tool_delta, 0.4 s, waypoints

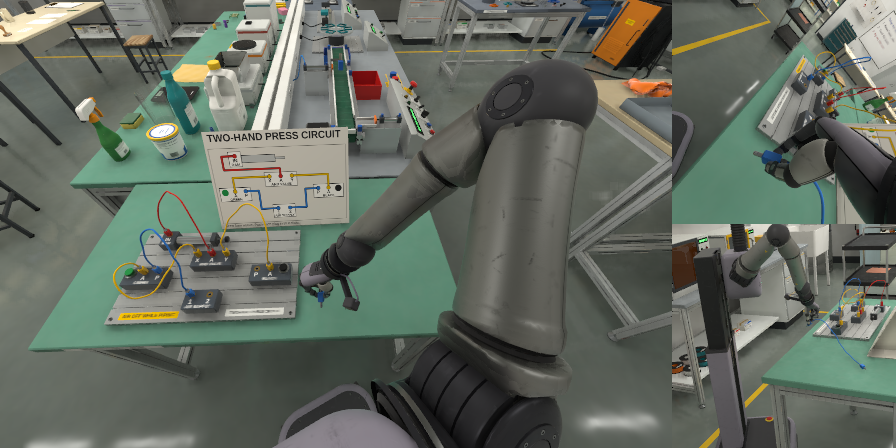R -40 564 235, 12 99 -6, -98 13 15, 4, tips 13 25 104, 14 46 105, 6 37 53, -8 36 47. Base. Camera 668, 0 79 62, 100 0 0

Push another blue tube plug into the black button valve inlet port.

R480641465495443518496t503520492i503480490m500500500r500499500 B500500500
